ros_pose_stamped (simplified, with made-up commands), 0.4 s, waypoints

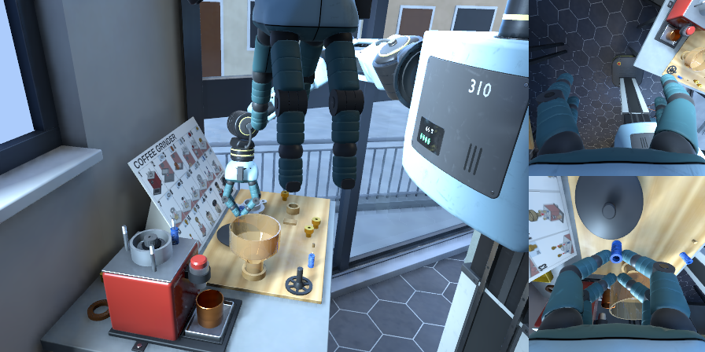R 360 -410 118, 4 20 -98, -98 22 0, 10, tips 19 -14 131, 19 13 131, -19 8 129, -19 -8 129. L 383 151 506, 0 0 -100, 0 -100 0, 112, tips 19 66 131, 19 -66 131, -19 -66 131, -19 66 131. Base. Camera 460 435 605, -17 -89 -42, -98 17 3
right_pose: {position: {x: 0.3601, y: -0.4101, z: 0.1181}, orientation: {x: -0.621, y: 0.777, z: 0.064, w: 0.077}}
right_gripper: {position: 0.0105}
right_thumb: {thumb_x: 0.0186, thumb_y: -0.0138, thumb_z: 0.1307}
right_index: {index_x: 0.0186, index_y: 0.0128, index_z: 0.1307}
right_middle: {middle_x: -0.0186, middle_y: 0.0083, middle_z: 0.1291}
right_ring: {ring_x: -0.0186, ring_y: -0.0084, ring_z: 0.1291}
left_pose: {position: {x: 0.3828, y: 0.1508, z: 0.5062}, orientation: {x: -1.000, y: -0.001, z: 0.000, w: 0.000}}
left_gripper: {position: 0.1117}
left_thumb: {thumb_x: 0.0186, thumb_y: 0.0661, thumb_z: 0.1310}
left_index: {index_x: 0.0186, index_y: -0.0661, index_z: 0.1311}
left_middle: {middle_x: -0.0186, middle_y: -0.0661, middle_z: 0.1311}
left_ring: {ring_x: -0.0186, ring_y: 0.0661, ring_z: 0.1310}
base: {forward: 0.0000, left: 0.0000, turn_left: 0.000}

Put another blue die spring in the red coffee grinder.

right_pose: {position: {x: 0.4535, y: -0.3649, z: 0.1642}, orientation: {x: -0.405, y: 0.909, z: 0.037, w: 0.091}}
right_gripper: {position: 0.0000}
right_thumb: {thumb_x: 0.0187, thumb_y: -0.0105, thumb_z: 0.1293}
right_index: {index_x: 0.0186, index_y: 0.0077, index_z: 0.1287}
right_middle: {middle_x: -0.0186, middle_y: 0.0086, middle_z: 0.1289}
right_ring: {ring_x: -0.0186, ring_y: -0.0087, ring_z: 0.1289}
left_pose: {position: {x: 0.3828, y: 0.1509, z: 0.5061}, orientation: {x: -1.000, y: -0.001, z: 0.000, w: 0.000}}
base: {forward: -0.0001, left: 0.0000, turn_left: 0.000}
